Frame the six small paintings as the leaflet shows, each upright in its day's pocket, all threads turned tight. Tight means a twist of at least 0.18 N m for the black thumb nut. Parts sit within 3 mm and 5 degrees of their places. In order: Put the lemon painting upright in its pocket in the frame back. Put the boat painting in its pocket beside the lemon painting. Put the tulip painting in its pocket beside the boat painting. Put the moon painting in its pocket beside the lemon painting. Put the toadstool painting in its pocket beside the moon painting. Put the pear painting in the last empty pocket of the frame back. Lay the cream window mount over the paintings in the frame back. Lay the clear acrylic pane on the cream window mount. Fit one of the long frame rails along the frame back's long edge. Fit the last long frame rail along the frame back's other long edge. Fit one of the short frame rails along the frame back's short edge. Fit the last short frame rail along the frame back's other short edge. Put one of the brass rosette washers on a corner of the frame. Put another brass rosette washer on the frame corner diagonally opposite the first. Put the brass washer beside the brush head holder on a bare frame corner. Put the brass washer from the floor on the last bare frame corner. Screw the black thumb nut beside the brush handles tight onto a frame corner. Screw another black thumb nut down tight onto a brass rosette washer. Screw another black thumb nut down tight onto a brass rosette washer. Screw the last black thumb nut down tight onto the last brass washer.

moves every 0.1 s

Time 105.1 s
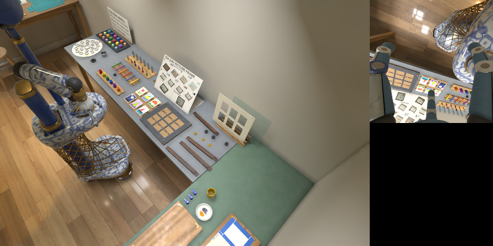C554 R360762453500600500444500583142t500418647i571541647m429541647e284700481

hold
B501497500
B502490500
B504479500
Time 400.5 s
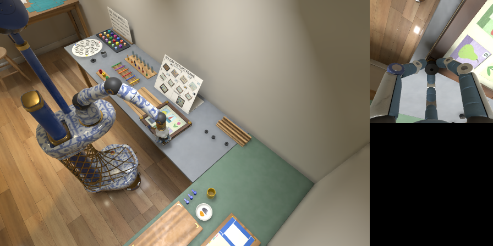C554 R461830453500600500581500559022t500482646i517509647m483509646e403714467

R500500500499561500500
R500500500499560500500
R500500500500560500500
R500500500500561501500
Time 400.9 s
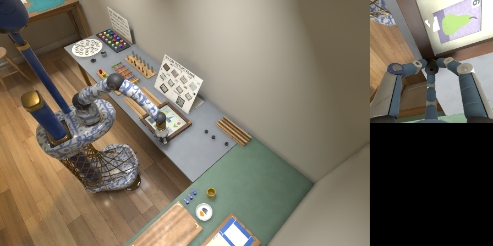C554 R461830453500600500597500476022t500481646i517509647m483509646e405714475

R500500500500561501500
R500500500499560501500
R500500500499560500500
R500500500499560500500
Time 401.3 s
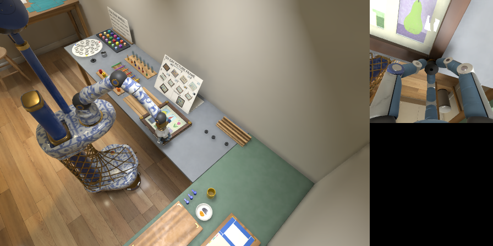C554 R462830453500600500543500410022t500481646i517509647m483509646e407716483

R500500500500561500500e505508522
R500500499500561500500
R500500499500561501500
R500500500500561501500
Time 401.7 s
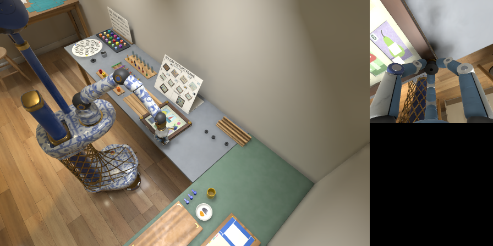C554 R462830453500600501458500409022t500481646i517509646m483509646e409720491

R500500500499561501500i488497495
R500500500499560500500
R500500499499560500500
R499500500500559500500
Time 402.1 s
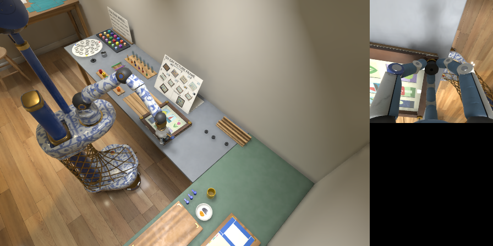C554 R462830453500600500407500464022t500481646i517510646m483509646e410724498

R500500500500551500500
R499500500500540501500t500505498i492497497m508496497
R500500500500522501500t500502499i497499499m503499499
R500500500500504500500t500499500i501500500m499500500
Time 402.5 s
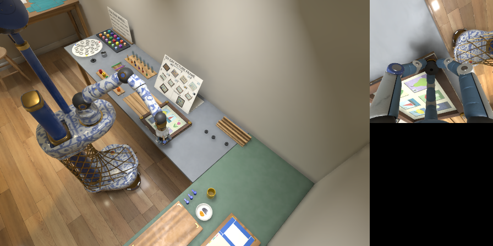C554 R462830453500600500405500531023t500481646i517510647m482509647e411727501

R499500500500486500500t500499500i501501500m499501500
R499500500500471500500t500498500i501501500m498501500
R500500500500456500500t500498500i502501500m498502500
R500500500500446499500t500497500i502501500
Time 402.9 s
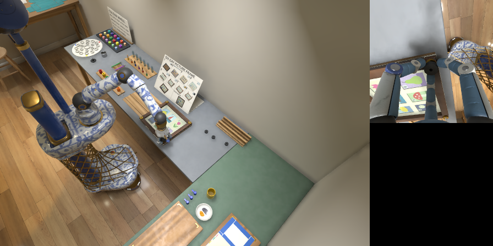C554 R461830453500600500400500494027t500478646i518511647m480510647e411725499

R500500500500441499500
R500499500500439500500i502501500m499501500
R500499500500439500500
R500499500501439500500m500501500
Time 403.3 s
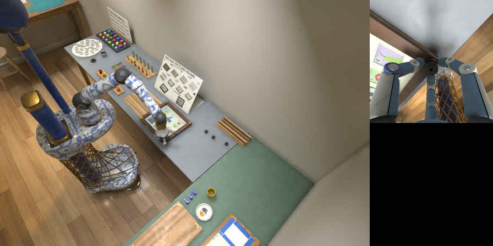C554 R461830453500600500440500420031t500476646i520512647m479511647e409720492

R500500500501439500500
R500500500500440499500
R500499500500440499500
R500499500501440500500t500499500e497495485
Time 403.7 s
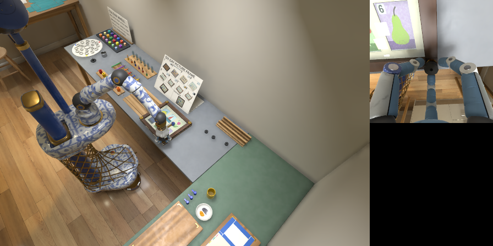C554 R462830453500600500513499401032t500476646i521512647m479512647e407716485

R500500500501439500500
R500500500500439500500
R500499500500439500500
R500500500501440500500
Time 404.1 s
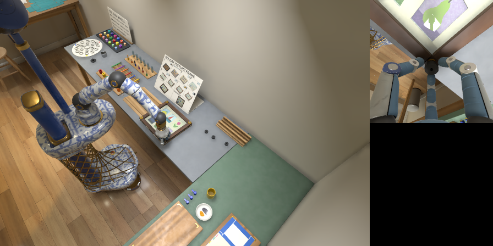C554 R461830453500600499590500457032t500475646i521512647m479512647e406715478

R500500500501440500500
R500499500501440499500
R500499500500439499500
R500500500500439500500
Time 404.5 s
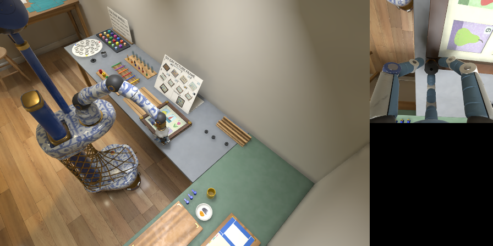C554 R462830453500600500591500541033t500475646i521512647m479512647e404713470

R500500500500440500500
R500500500501440500500
R499500500501440499500
R499500500500439499500
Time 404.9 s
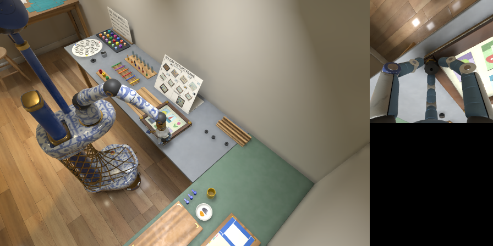C554 R462830453500600500527500596033t500475646i521512647m479512647e402714462

R500499500500439499500
R500499500500441500500t500503500i497499500m503499500
R500500500500450500500t500508500i495497500m505497500
R500500500500461500500t500510500
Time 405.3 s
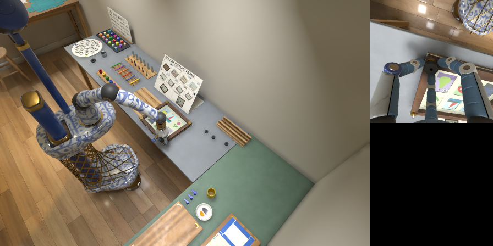C554 R462830453500600500454500589030t500477646i520512647m480512647e400715454

R500500500500477500500t500505500i495497500m505497500
Rt500501499i498499499m503499499
Rt500504498i494497497m508497497
Rt500508496i491494495m512494494
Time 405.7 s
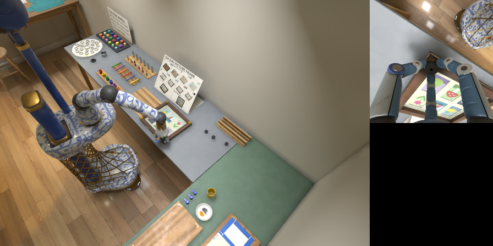C554 R462830453500600499431500572024t500481647i517510647m482510647e400716453

R500500500501503500500i490494495
R500500500500515500500
R500500500500529500500
R499501501500544500500
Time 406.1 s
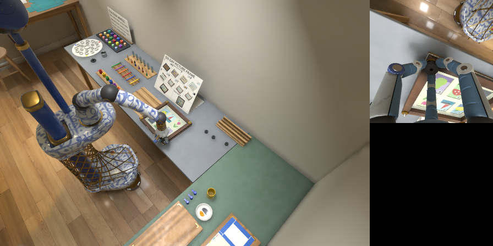C554 R462830453500600500447500585022t500482646i517508647m483510647e400715454

R499501500500555500500i489497495
R500500500500560501500
R500500500500561501500
R500500500500561501500
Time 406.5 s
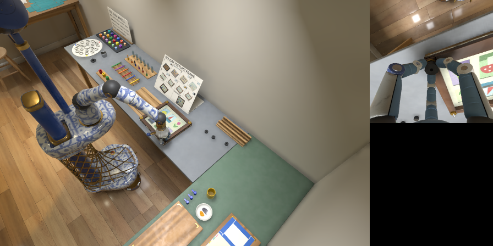C554 R461831453500600500527500596022t500482646i517509646m483510647e402714461

R500500501499561501500
R500501501499560501500
R500501500500560501500
R500500500500561500500
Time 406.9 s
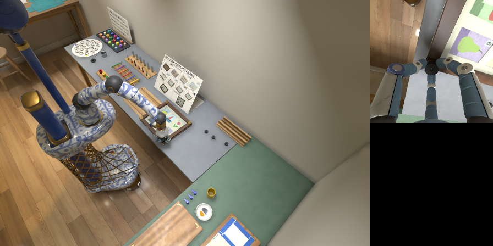C554 R461831453500600500591500541022t500482646i517509646m483510647e404714469

R500500500500561500500m510493495
R500500500499561501500
R500501500500560501500
R500501500500560500500
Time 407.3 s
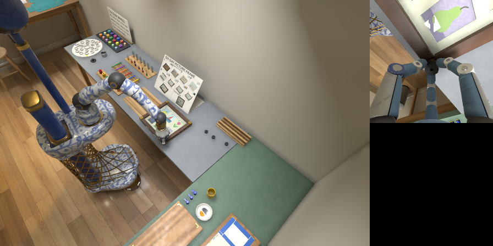C554 R461831453500600500589500455022t500482646i517509646m483510647e406715477

R500500499500561500500
R500500499499561501500
R500500499499560501500i489498496
R500500500500560500500
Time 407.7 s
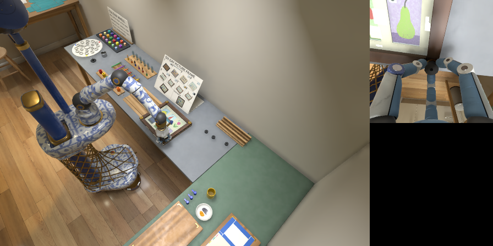C554 R462830453500600500523500403022t500481646i517509646m483509647e408717485

R500501499500561500500
R500500499500561501500
R500500500499560501500
R499501500499561500500
